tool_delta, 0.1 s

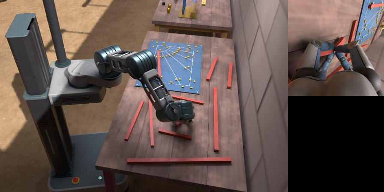R 188 944 948, 11 72 69, 78 -49 39, 10, tips 0 -19 155, 9 0 151, 0 9 151, -19 0 155. Base. Camera 980, 0 66 75, 100 0 0

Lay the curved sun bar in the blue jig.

R515512487500500501490t500517491i484500490m500484490r526500484 B500500500
